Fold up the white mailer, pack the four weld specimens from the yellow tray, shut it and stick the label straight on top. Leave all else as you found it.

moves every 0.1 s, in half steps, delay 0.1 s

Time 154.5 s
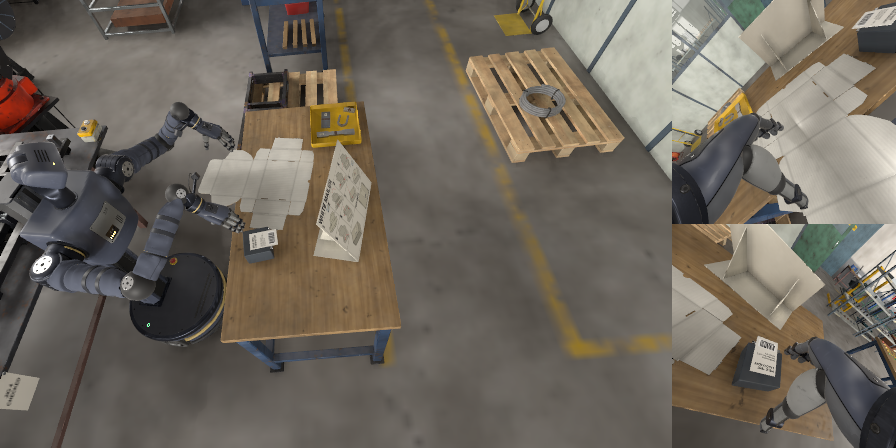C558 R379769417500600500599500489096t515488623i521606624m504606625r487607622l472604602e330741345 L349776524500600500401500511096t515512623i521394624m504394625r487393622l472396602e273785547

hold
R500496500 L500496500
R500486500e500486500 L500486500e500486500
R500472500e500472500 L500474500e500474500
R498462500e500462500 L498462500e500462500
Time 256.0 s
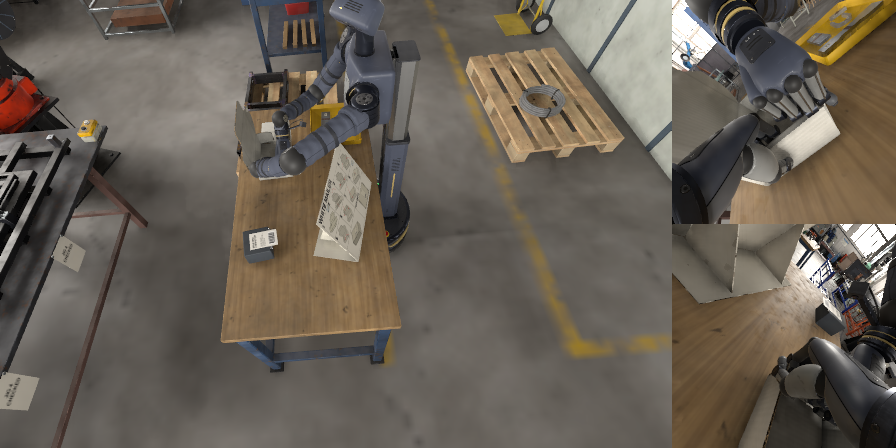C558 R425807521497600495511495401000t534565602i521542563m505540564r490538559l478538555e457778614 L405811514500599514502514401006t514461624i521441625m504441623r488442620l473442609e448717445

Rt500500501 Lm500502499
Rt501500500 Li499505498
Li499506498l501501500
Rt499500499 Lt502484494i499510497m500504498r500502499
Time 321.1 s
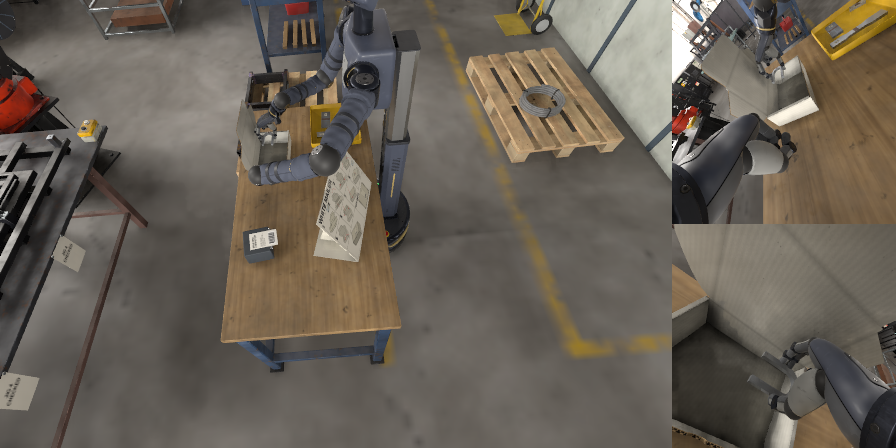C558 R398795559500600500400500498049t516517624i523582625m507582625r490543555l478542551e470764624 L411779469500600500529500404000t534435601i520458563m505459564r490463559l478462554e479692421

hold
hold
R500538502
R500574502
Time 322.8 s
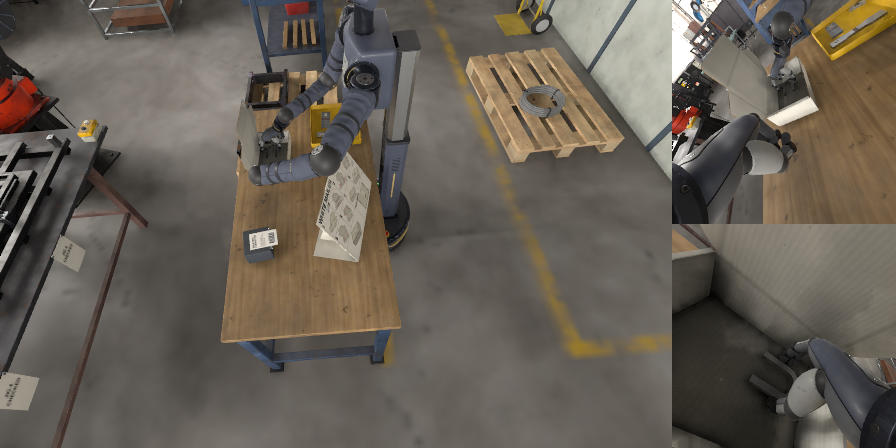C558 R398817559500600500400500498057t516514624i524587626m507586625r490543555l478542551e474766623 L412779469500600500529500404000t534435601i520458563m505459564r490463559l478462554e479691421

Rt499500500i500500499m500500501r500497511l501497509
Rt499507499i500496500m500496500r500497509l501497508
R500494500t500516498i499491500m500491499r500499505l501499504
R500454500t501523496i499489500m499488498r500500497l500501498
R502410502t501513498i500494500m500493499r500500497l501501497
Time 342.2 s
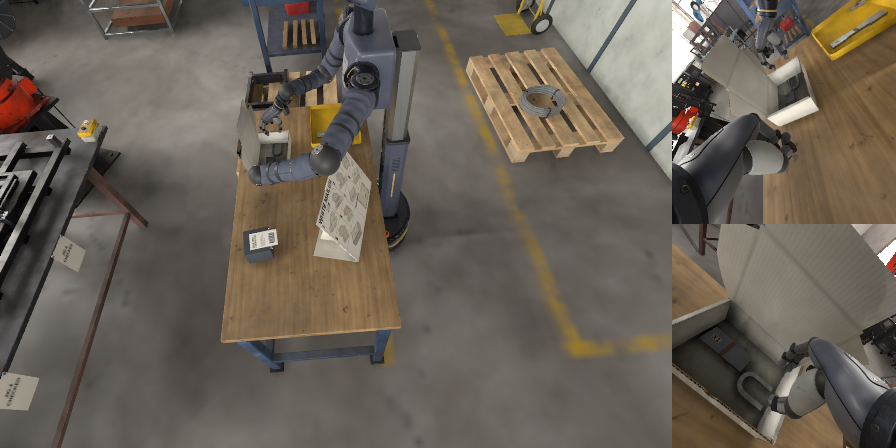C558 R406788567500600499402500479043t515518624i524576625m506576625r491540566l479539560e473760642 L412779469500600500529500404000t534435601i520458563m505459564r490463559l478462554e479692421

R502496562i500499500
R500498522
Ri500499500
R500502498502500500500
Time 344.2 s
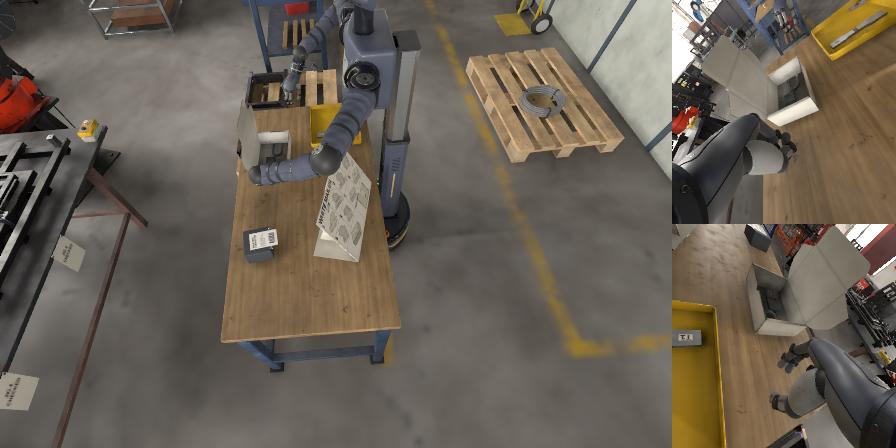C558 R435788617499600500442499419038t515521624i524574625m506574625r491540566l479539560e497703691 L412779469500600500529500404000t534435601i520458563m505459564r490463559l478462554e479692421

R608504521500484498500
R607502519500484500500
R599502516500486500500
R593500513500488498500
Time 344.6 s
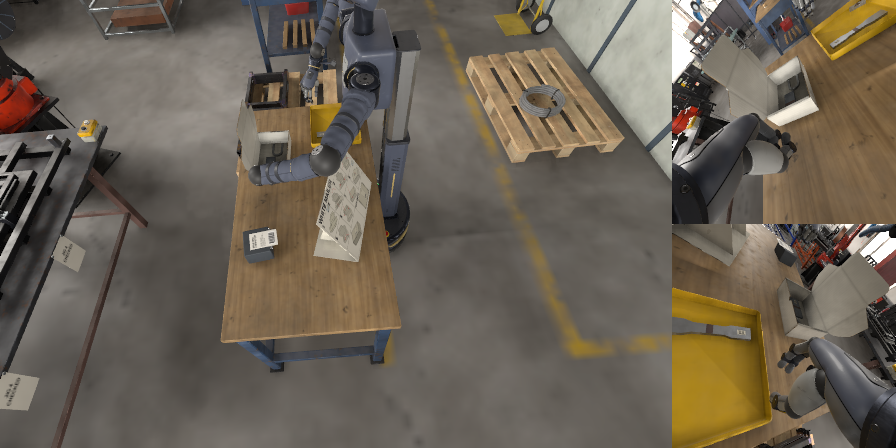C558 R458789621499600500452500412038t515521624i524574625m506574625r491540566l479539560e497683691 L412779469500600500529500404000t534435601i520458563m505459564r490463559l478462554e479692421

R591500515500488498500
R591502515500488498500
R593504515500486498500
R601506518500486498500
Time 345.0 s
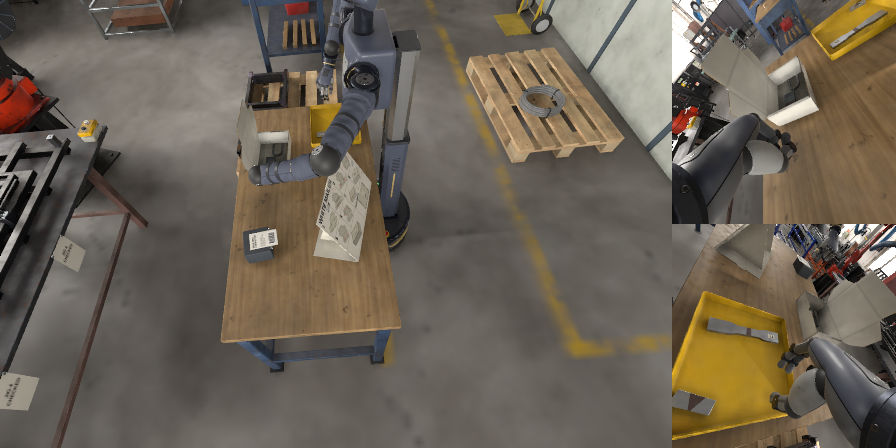C558 R477789624500600500460500408038t515521624i524574625m506574625r491540566l479539560e506677691 L412779469500600500529500404000t534435601i520458563m505459564r490463559l478462554e479692421

R605512519500486498500
R591532513500488498500
R573554511500490498500
R546550507
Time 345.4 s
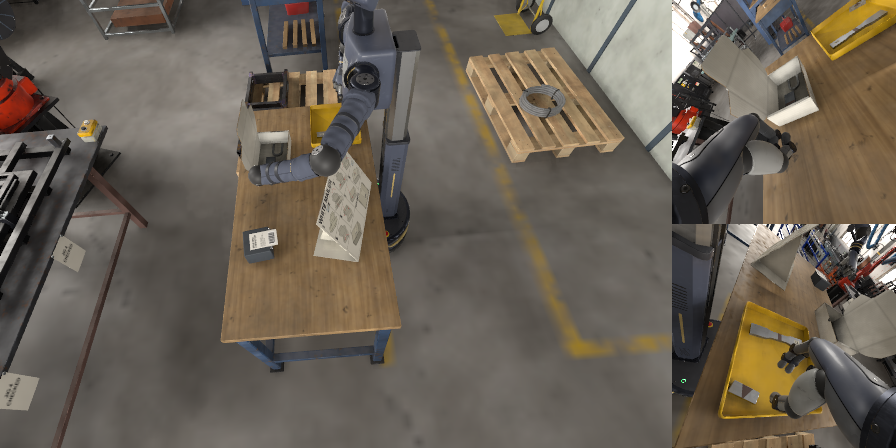C558 R497794627500600500469500405038t515521624i524574625m506574625r491540566l479539560e516680691 L412779469500600500529500404000t534435601i520458563m505459564r490463559l478462554e479692421

R518532502498496498500
R504520500
R500516500
R500516500
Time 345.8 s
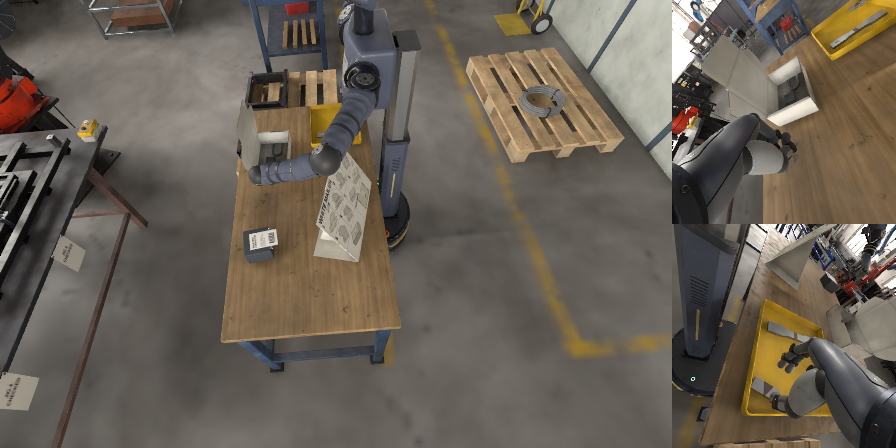C558 R501801628500600499472499404038t515521624i524574625m506574625r491540566l479539560e516685691 L411779469500600500529500404000t534435601i520458563m505459564r490463559l478462554e479692421

R502516498e490516503
R502516498e481514504
R500518500e474518503
R498512502e482510502
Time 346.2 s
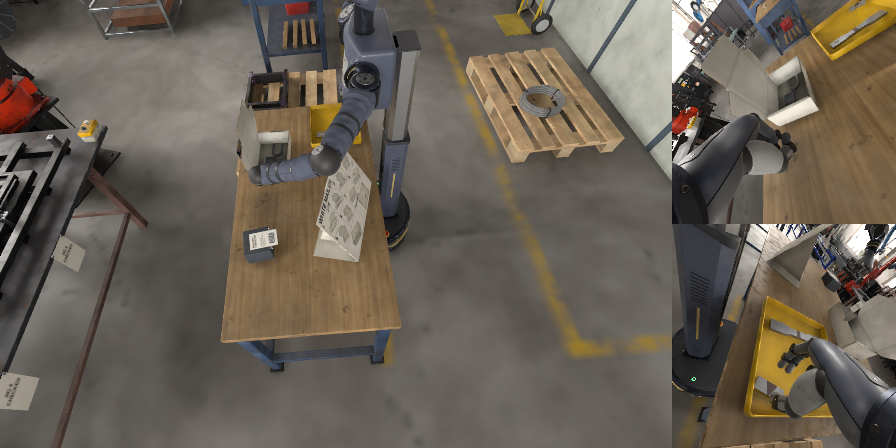C558 R501804628501600499472500404038t515521624i524574625m506574625r491540566l479539560e514688692 L412779469500600500529500404000t534435601i520458563m505459564r490463559l478462554e479692421

R498504502e492504499
Re498500500
hold
hold
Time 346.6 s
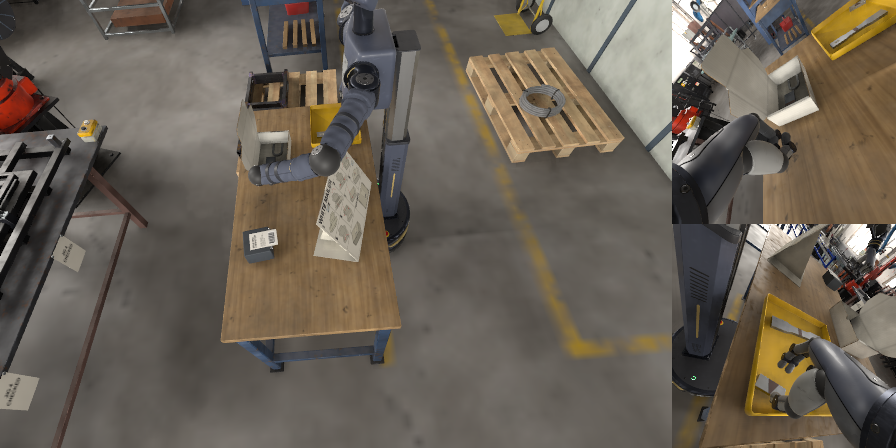C558 R501805628501600499472500404038t515521624i524574625m506574625r491540566l479539560e511689692 L411779469500600500529500404000t534435601i520458563m505459564r490463559l478462554e479692421

R500514498
R500530498
R500538502
R500538502
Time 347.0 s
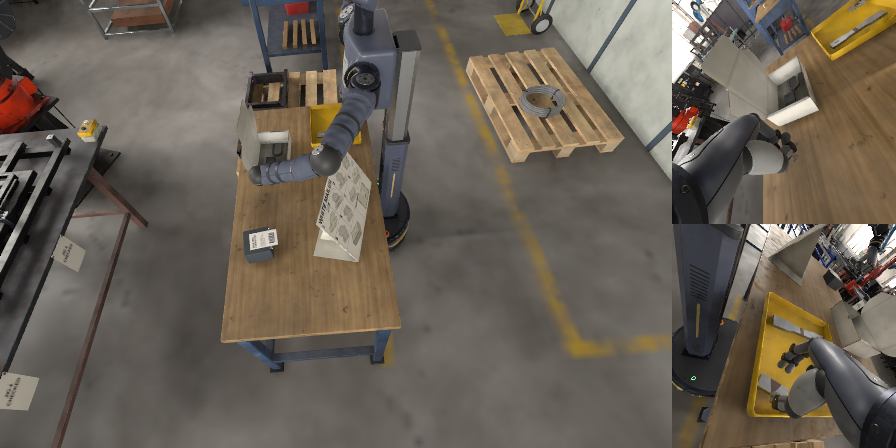C558 R501810628501600499472500404038t515521624i524574625m506574625r491540566l479539560e503694692 L412779469500600500529500404000t534435601i520458563m505459564r490463559l478462554e479692421

R500536500
R502532500e467532493
R502518500
R502506500
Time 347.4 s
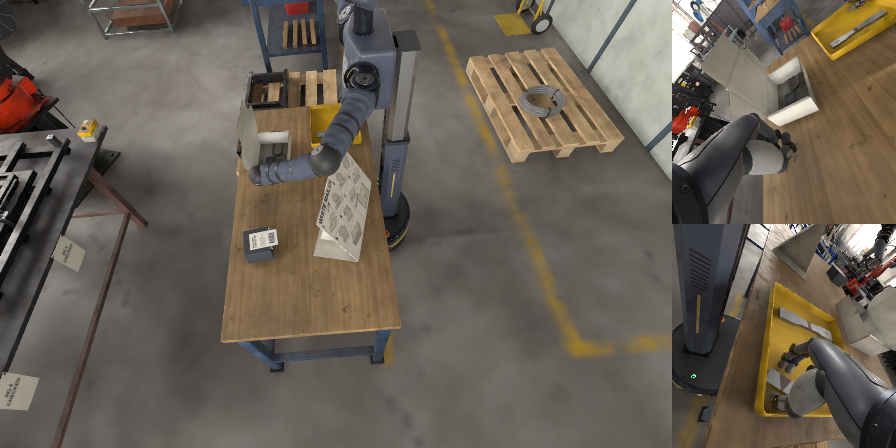C558 R501817628501600499472500404038t514520624i524574625m506573625r491540566l479539560e495700691 L411779469500600500529500404000t534435601i520458563m505459564r490463559l478462554e479691421

hold
Rt501502501i500498501m500498501
Rt501512498i499495499m500495499r500500499l500500499
Rt503527493i499487497m500488496r500500497l501500497
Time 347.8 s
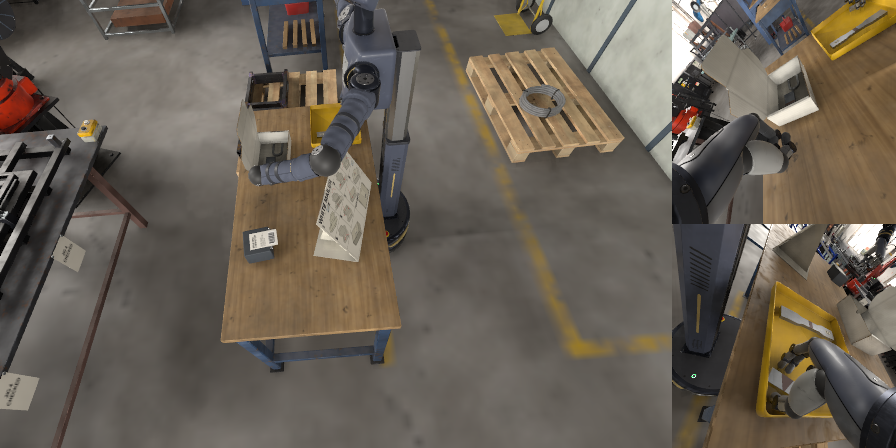C558 R501817628501600500472500404038t514520624i524573625m506573625r491540566l479539560e495700691 L412779469500600500529500404000t534435601i520458563m505459564r490463559l478462554e479691421

Rt504535488i498482495m499484494
Rt502521493i499489498m500490497r499500497l501500497
Rt501510497i499493499m500494499r499500497l501500497
Rt500502500i500497500m500498500
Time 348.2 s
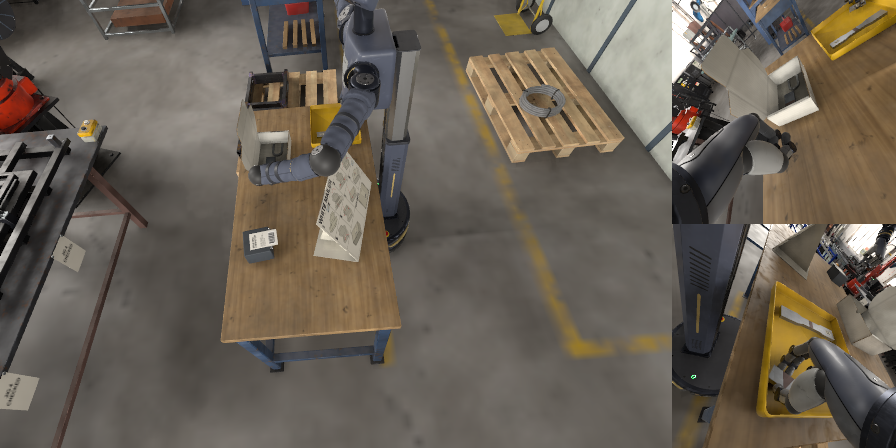C558 R501817628501600499472499404019t516532622i523567624m506566624r490540562l479539556e495701691 L412779469500600500529500404000t534435601i520458563m505459564r490463559l478462554e479691421

Rt499494501i501502501m500502501r500500497l500500498
Rt500498501i500501501m500501501r500500499
Rt500502500i500499500m500499500r500500501l500500501
Rt500496502i500503501m500498501r500500506l500500505
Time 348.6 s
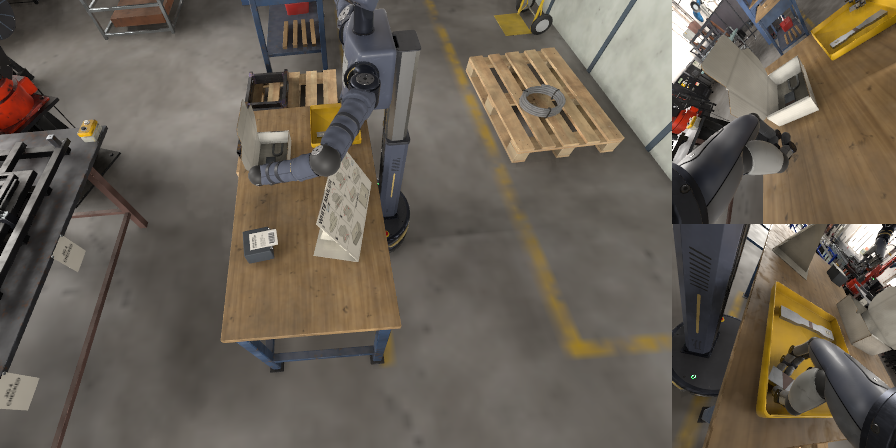C558 R501817628501600499472500404022t515530623i523567625m506567624r490540560l479539554e495701691 L412779469500600500529500404000t534435601i520458563m505459564r490463559l478462554e479691421

Rt501507498i500497499m500496499r500500505l500500504
Rt502519494i499491498m500491497r500501501l500501500
Rt503524491i499487496m499489495r500500497
Rt502520493i499489497m499491496r500500497l501501497
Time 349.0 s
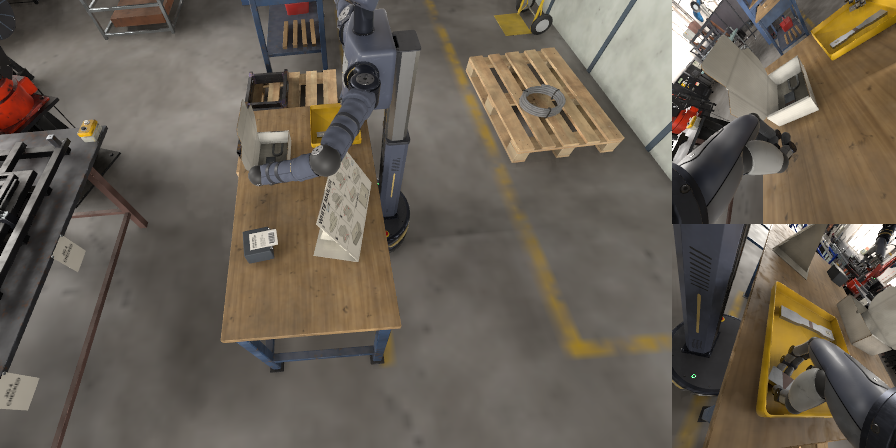C558 R501817628501600499472500404019t516532623i523566625m506566624r490540564l478540557e495701691 L412779469500600500529500404000t534435601i520458563m505459564r490463559l478462554e479691421

Rm499490497r500500497l501501498
Rt501517495i499490498m500491498r500500497l501501498
Rt503527489i498485496m500486495l500500498
Rt503532485i498483494m500484493r500501497l500500498
Rt504537481i498480493m499482491l500500498
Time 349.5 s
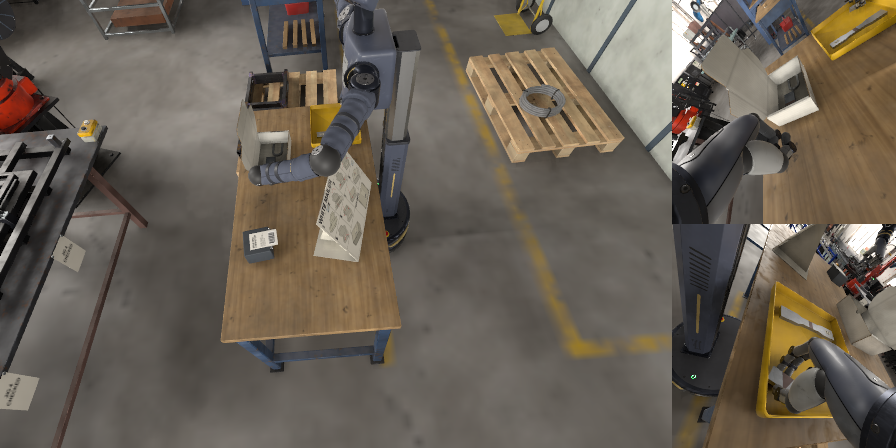C558 R501817628501600499472499404018t516532623i523566625m506565625r490540559l479541554e495701691 L412779469500600500529500404000t534435601i520458563m505459564r490463559l478462554e479691421

Rt505538480i498479492m499481491r500501498l500501498
Rt505539480i497478492m499480491r500501498
Rl500501499
hold
Rt505539479r499501499
R500496502
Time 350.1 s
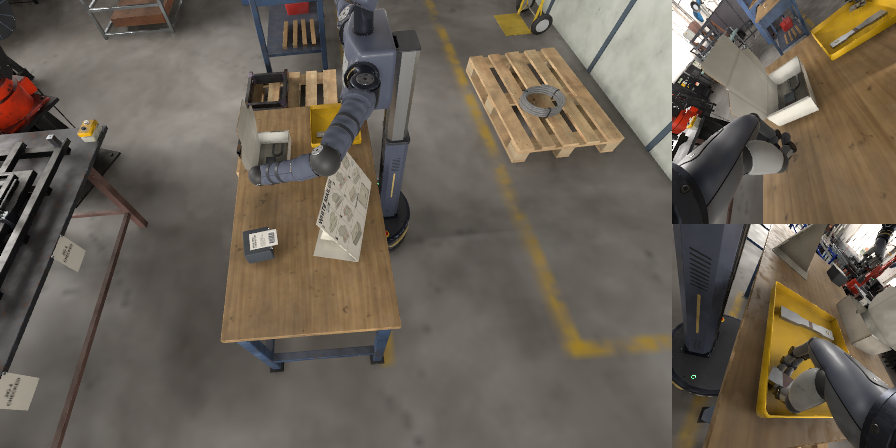C558 R501817628501600499472499404017t515532623i523565625m507565625r490542556l478542551e495701691 L412779469500600500529500404000t534435601i520458563m505459564r490463559l478462554e479691421

R498486502
R498466500
R500442500
R500420498500502500500
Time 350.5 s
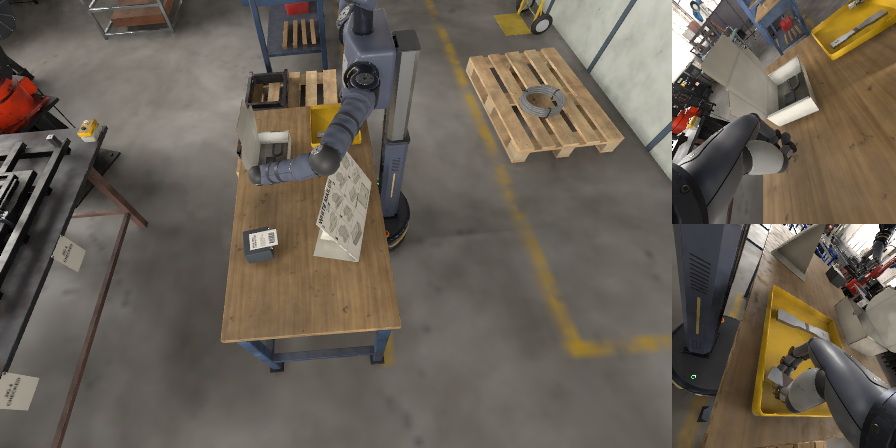C558 R501810628501600499472500404017t515533623i523565625m507565625r490542556l478542551e503693692 L411779469500600500529500404000t534435601i520458563m505459564r490463559l478462554e479691421

R498406498
R480410496500502500500
R443432490500506500500
R409458485500512500500
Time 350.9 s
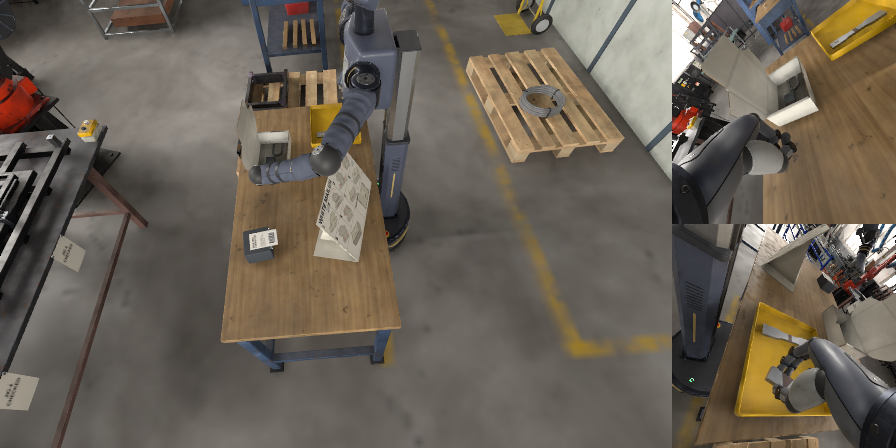C558 R498793627501600500470500405017t516533623i523565625m507565625r490542556l478542551e511678691 L412779469500600500529500404000t534435601i520458563m505459564r490463559l478462554e479691421

R393480483500516500500
R411494485500514500500
R455498491500506502500
hold
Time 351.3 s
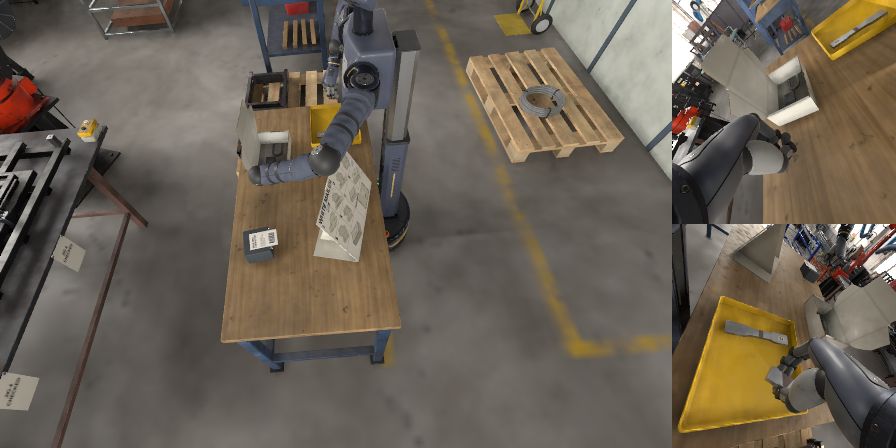C558 R478789624501600500461500408017t515533623i523565625m507565625r490542556l478542551e507678691 L411779469500600500529500404000t534435601i520458563m505459564r490463559l478462554e479691421

hold
hold
hold
R452500493500508500500
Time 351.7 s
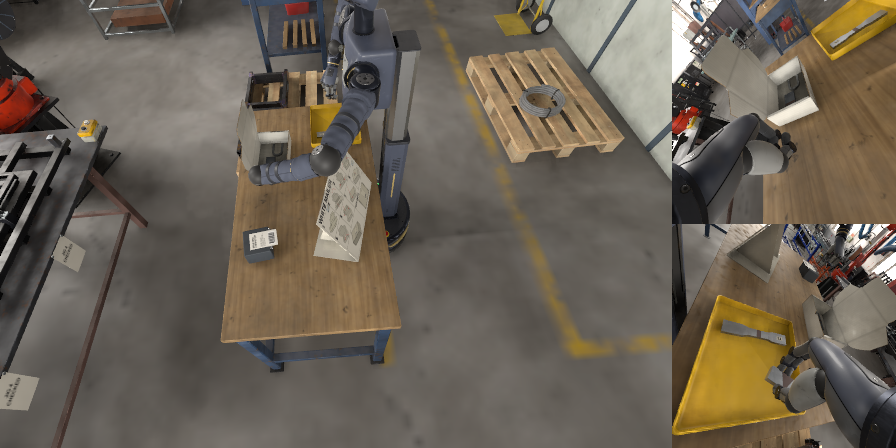C558 R478789624500600500461500408017t515533623i523565625m507565625r490542556l478542551e507679691 L412779469500600500529500404000t534435601i520458563m505459564r490463559l478462554e479691421

R407498485500514500500
R390498479500514500500
R389498481500516500500
R389496481500516502500
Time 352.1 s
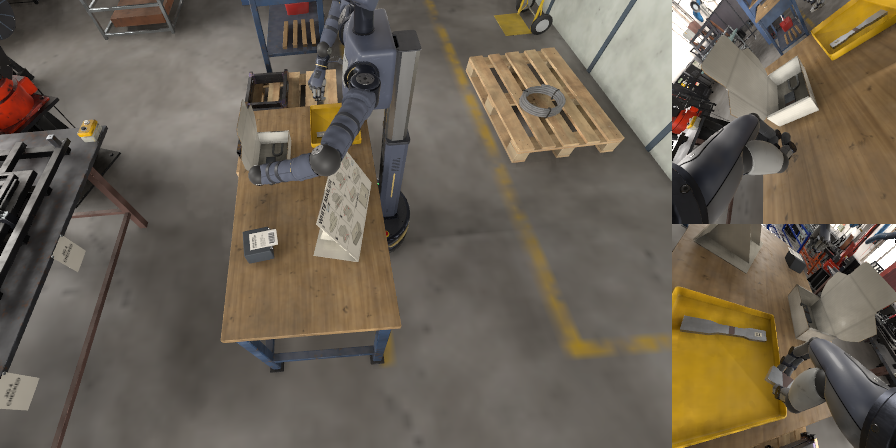C558 R456789620501600500451500413017t515533623i522565625m507565625r490542556l478542551e501690692 L411779469500600500529500404000t534435601i520458563m505459564r490463559l478462554e479691421

R391494481500516502500
R391496481500516502500
R391498481500516500500
R391498481500514500500
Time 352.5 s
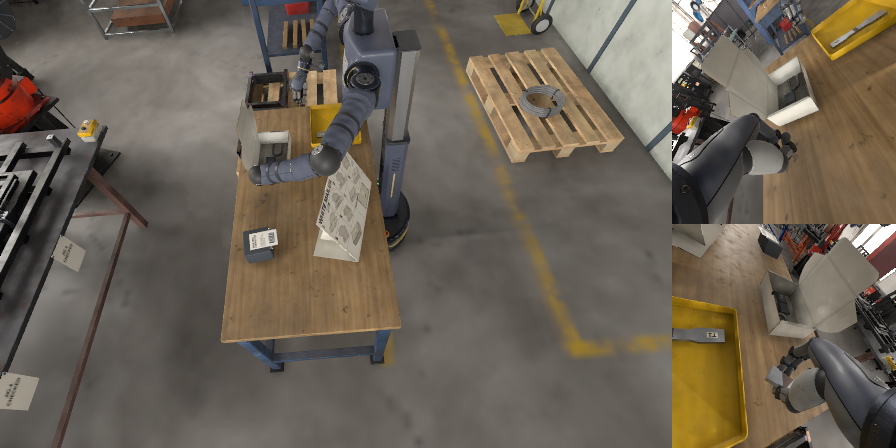C558 R432789616501600499441500419017t515533623i522565625m507565625r490542556l478542551e490702690 L412779469500600500529500404000t534435601i520458563m505459564r490463559l478462554e479691421

R392496479500516502500
R398496476502522502500
R409494469502526502500
R440494460500530502500m498479490r500501500
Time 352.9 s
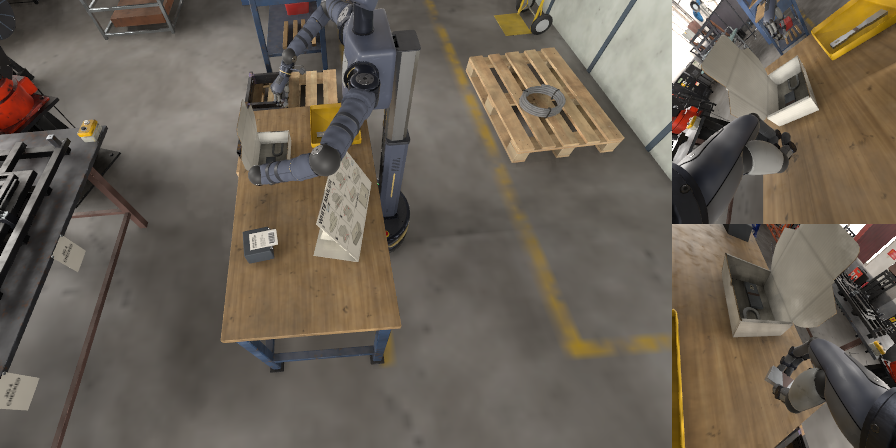C558 R409788611501600500429500429017t515533623i522565625m507565625r490542556l478542551e477713684 L411779469500600500529500404000t534435601i520458563m505459564r490463559l478462554e479691421

R475494453500536502500
R497496447502538502500
R508496440502538502500
R512496423500536502500
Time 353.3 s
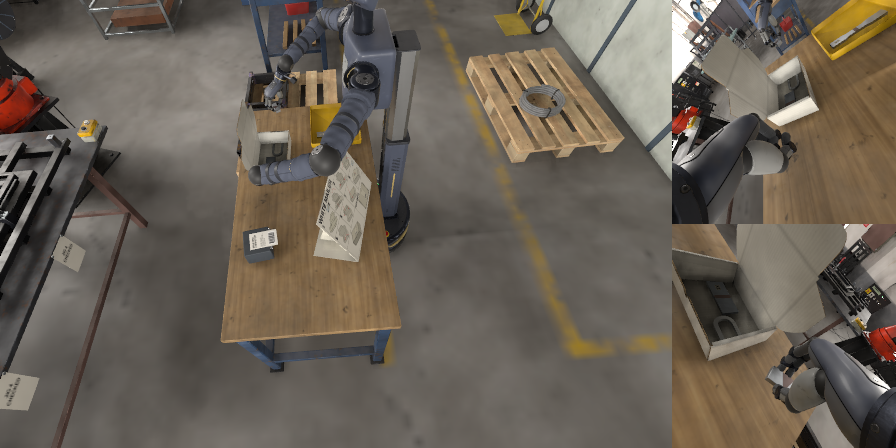C558 R406787601500600500414500449017t516532623i522565625m504564625r490543556l478542551e472720679 L412779469500600500529500404000t534435601i520458563m505459564r490463559l478462554e479691421

R512498405500534500500
R509502392500526500500t504539479m501481490e450572417
R509504388500520500500e449566406
R509504388502518500500e452562399
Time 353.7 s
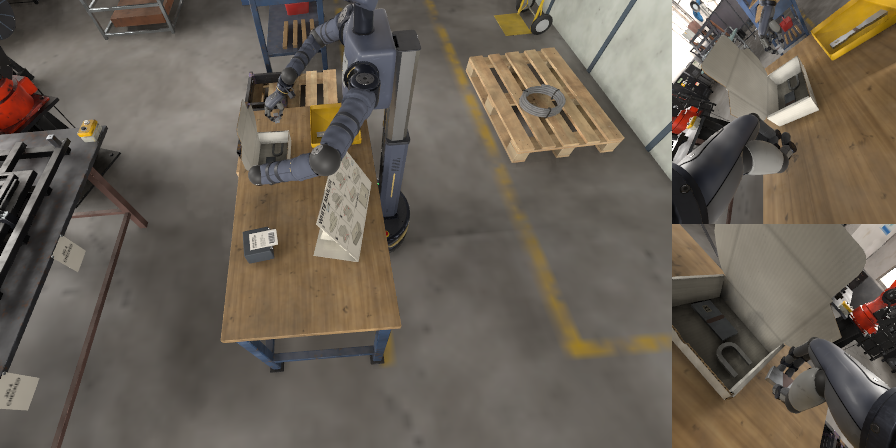C558 R408788577500600499404500471017t515532623i522565625m505564625r490543556l478542551e461739660 L411779469500600500529500404000t534435601i520458563m505459564r490463559l478462554e479691421

R509504388502516500500e459556391
R509504390500516500500e465548386
R509502390500516502500e472538383
R507504388500516502500e478530379
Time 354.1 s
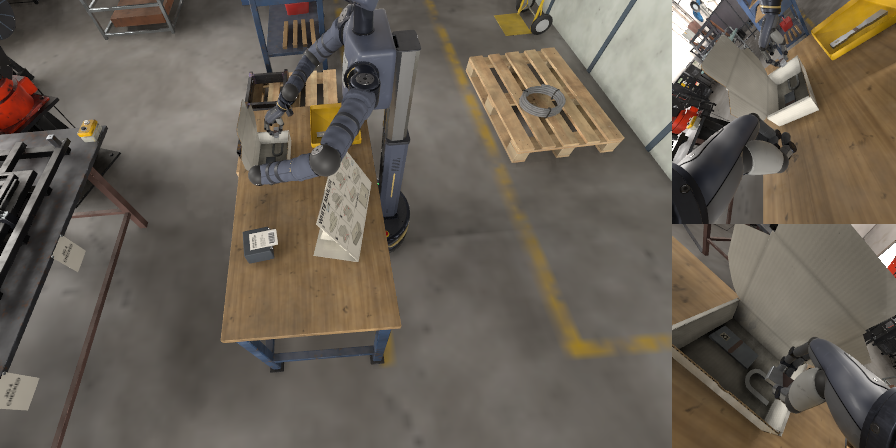C558 R410789553500600500401500484017t515532623i522565625m505564625r490543556l478542551e453750636 L411779469500600500529500404000t534435601i520458563m505459564r490463559l478462554e479692421

R507506390500516500500e484522378
R509516394500516500500e494516383
R507524406500516500500e502512396
R506524444
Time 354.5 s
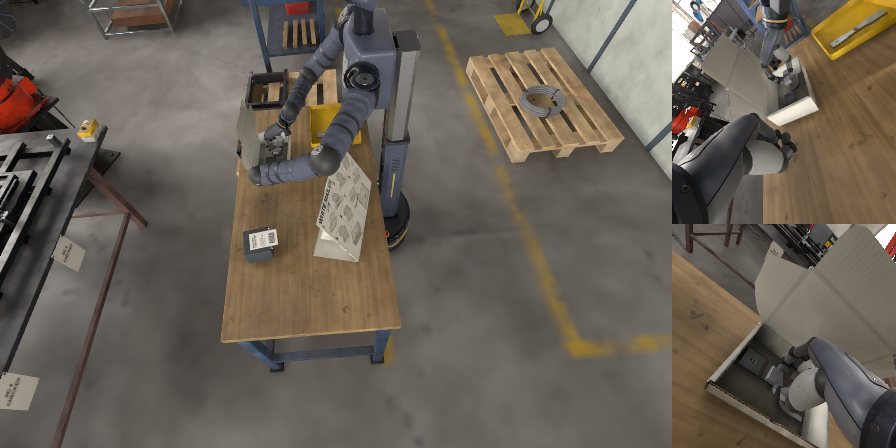C558 R411792529500600500400500497017t515532623i522565625m505564625r490543556l478542551e451754610 L411779469500600500529500404000t534435601i520458563m505459564r490463559l478462554e479691421

R504520482t503539479m500480490
R502512502
hold
hold
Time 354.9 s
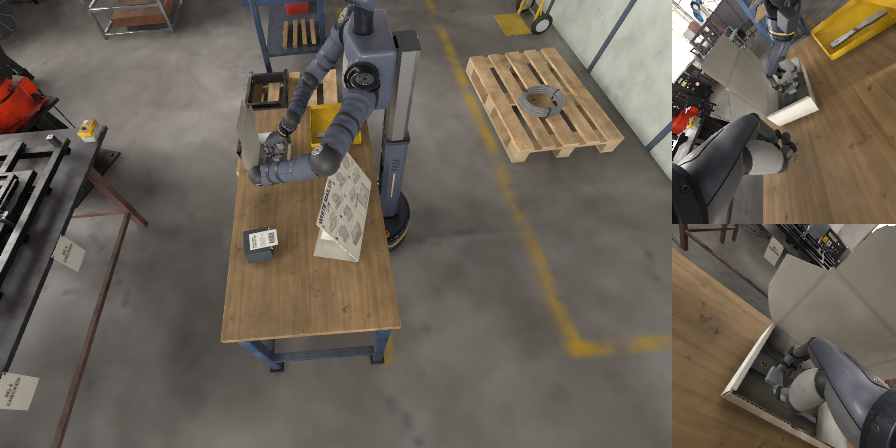C558 R411795527500600500400500497017t514532623i522565625m506565625r490543556l478542551e452754607 L411779469500600500529500404000t534435601i520458563m505459564r490463559l478462554e479692421

hold
hold
hold
R498526504
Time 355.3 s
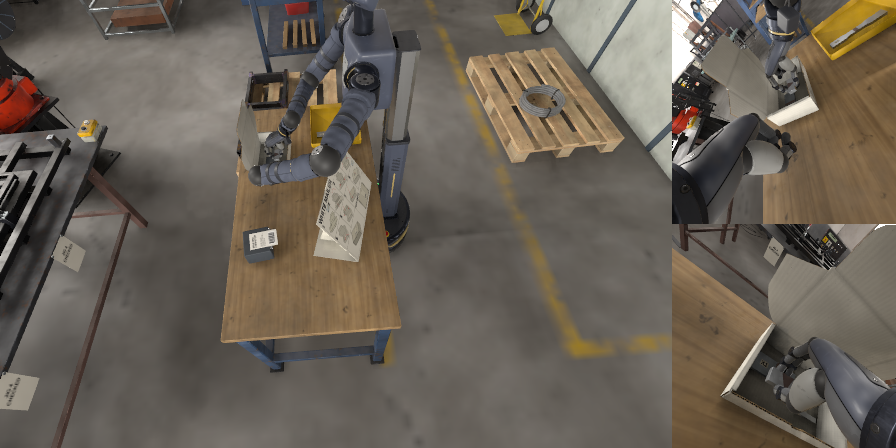C558 R411795527500600500400500497017t513532623i522565625m507565625r490543556l478542551e452754608 L412779469500600500529500404000t534435601i520458563m505459564r490463559l478462554e479692421

R495554506
R498570504
R500572500e517512496
R502558500e511508495
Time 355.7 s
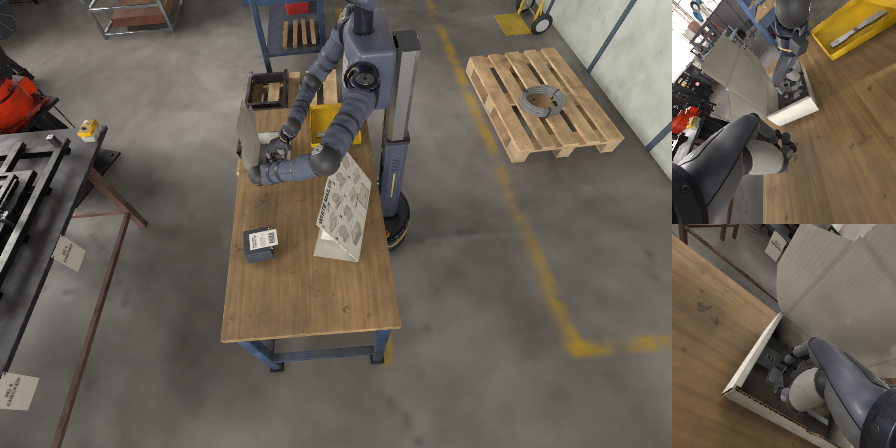C558 R411807528500600500400500497017t513532623i522565625m507565625r490543556l478542551e455757608 L412779469500600500529500404000t534435601i520458563m505459564r490463559l478462554e479692421

R502538500e508504497
R502526500e506504497
R504526500t505531487i499484495m499483493e506506497
R504514500t502511497i500495499m499494498
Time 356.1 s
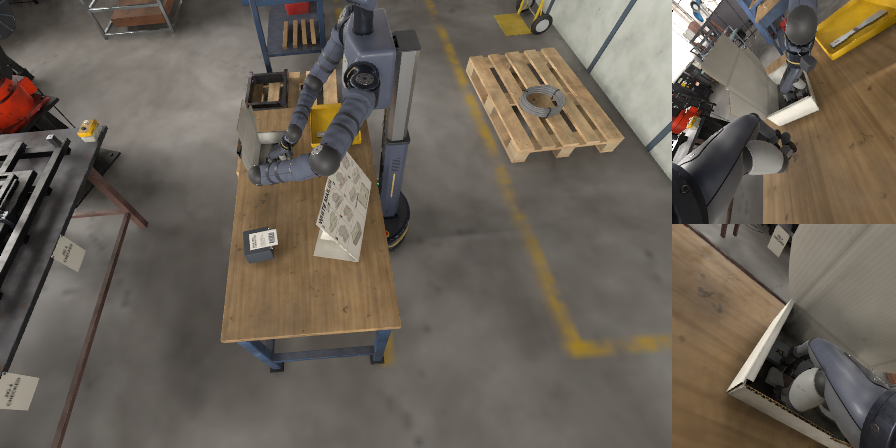C558 R410816528500600500400500497017t513532623i523564625m506565625r490543556l478542551e457758607 L411779469500600500529500404000t534435601i520458563m505459564r490463559l478462554e479692421

R504508500t500499500i500501500m500501500
Rt500499499i499503500m500503500
Rt500498499i499504500m500504500
Rm500505501
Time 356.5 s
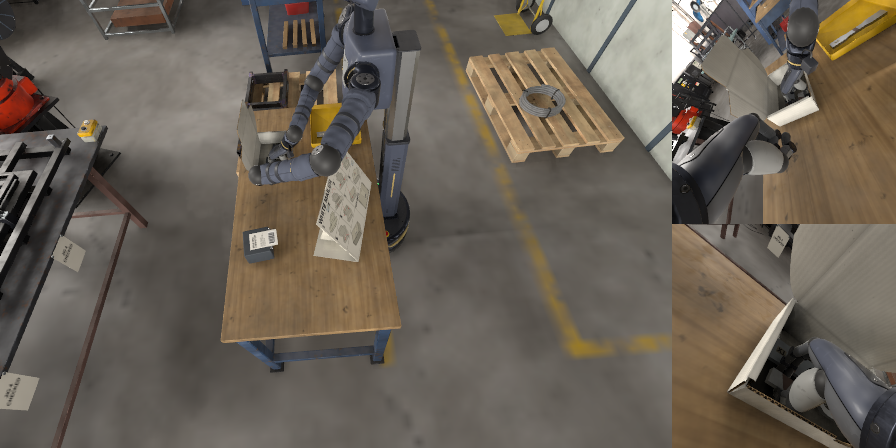C558 R410816528500600499400500497022t513529624i522566625m506564624r490543556l478542551e457758607 L412779469500600500529500404000t534435601i520458563m505459564r490463559l478462554e479692421

Rm501506502
Rm501506502
Ri500503500m501507502
Rm501508503
R502498500m501508503
R502458500i501502500m501509503
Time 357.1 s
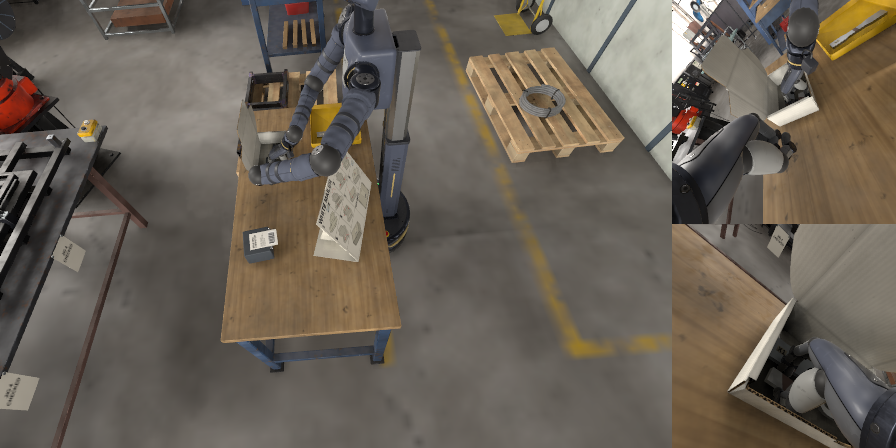C558 R411816528500600500400500497024t513529623i522569625m507566624r490543556l478542551e457758607 L412779469500600500529500404000t534435601i520458563m505459564r490463559l478462554e479692421

R500412500t502496501i502500501m500504502r500497510l501497508
R502390500t502500501i501500500m499496499e471478507
R501394508t502496501i501500500m499496499r500498507l501498506e469474509
R498422538502494500500r500500502l500500502
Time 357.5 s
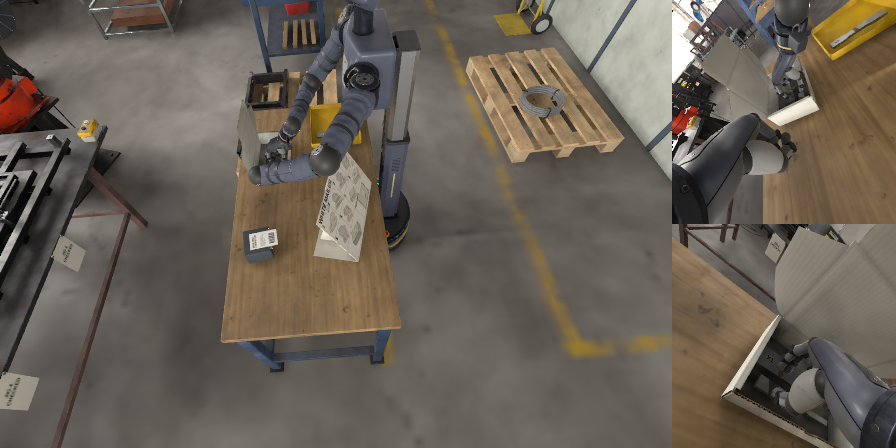C558 R411801527500600499400500497029t515527624i523570625m507572626r490540563l479539557e454756608 L412779469500600500529500404000t534435601i520458563m505459564r490463559l478462554e479692421

R495456572500488500500t500495501i500501501m500502500r500500501l500500501
R492480598500484500500t500497500
R493490610500482500500t500497500i500502500m500503500e508480619
R495494612500480498500e514470624
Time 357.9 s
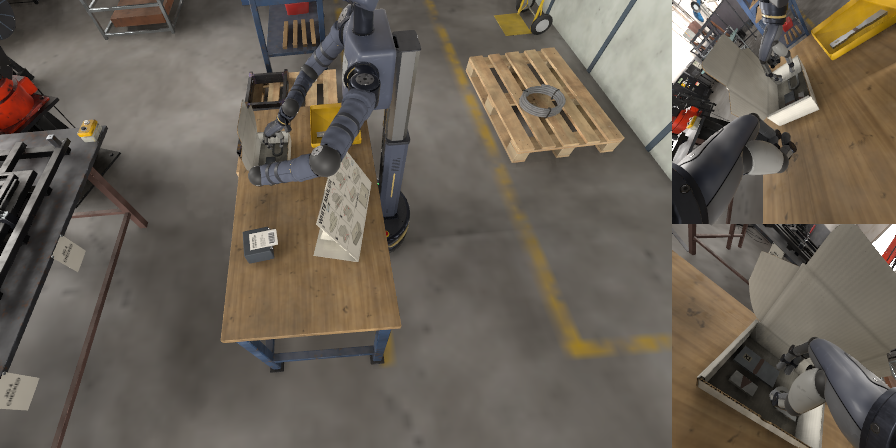C558 R410789544499600499401499488033t515523624i524571626m506571625r490540566l479539560e452751630 L411779469500600500529500404000t534435601i520458563m505459564r490463559l478462554e479692421

R493494610500480498500t500497500i500503500m500502500e522462621
R493496608500480500500e530454618
R496496602500482500500m500501500
R498496564500490500500
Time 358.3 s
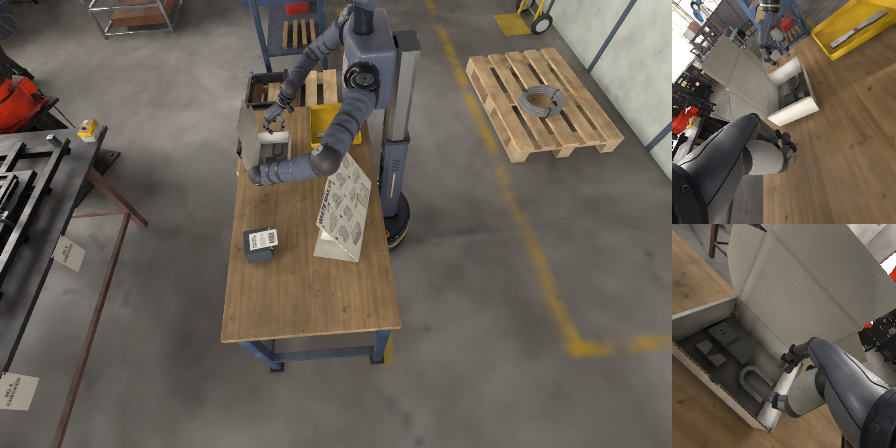C558 R409788568500600500404499473038t515520624i524573626m506573625r490540566l479539560e459742655 L412779469500600500529500404000t534435601i520458563m505459564r490463559l478462554e479692421

R498498522500496500500
hold
hold
hold
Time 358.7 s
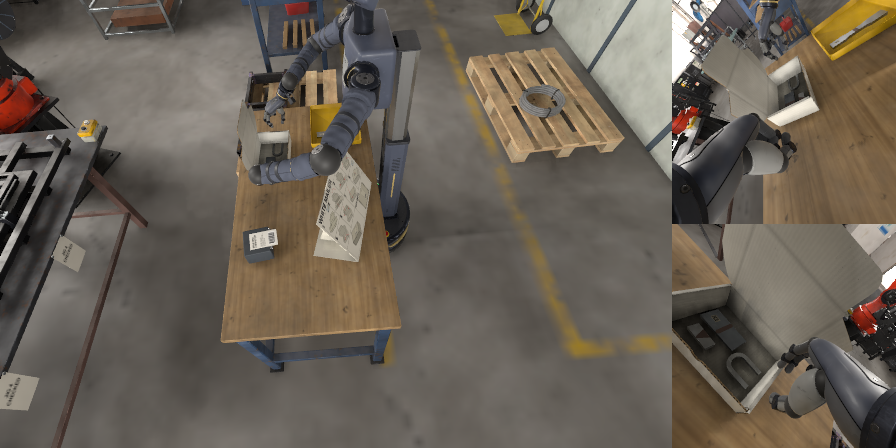C558 R408788574500600499405499469039t515520624i524574626m506574625r490540566l479539560e460740658 L412779469500600500529500404000t534435601i520458563m505459564r490463559l478462554e479692421

hold
hold
L500498502
hold
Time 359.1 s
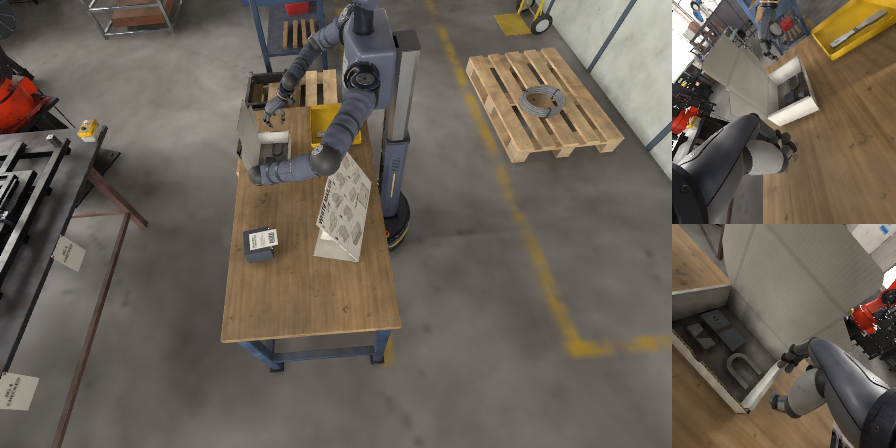C558 R408788574500600500405500470039t515520624i524574626m506574625r490540566l479539560e460740658 L412779469500600500529500404000t534435601i520458563m505459564r490463559l478462554e479691421

hold
hold
hold
R497498548500492500500t500499500i500502500m500502500
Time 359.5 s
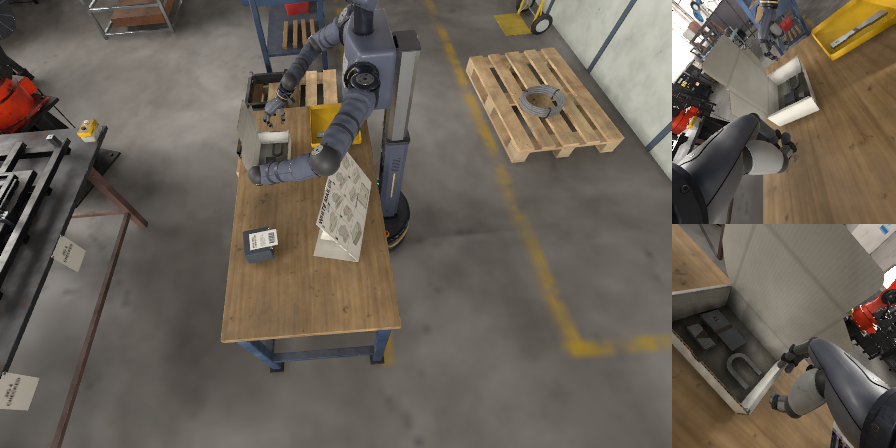C558 R408788574500600500405500470039t515520624i524574626m506574625r490540566l479539560e460740658 L411779469500600500529500404000t534435601i520458563m505459564r490463559l478462554e479691421

R495496592500482500500t500498500i500503500m500503500
R494496596500472500500
R494498576500466500500t500498500
R492498543500464500500
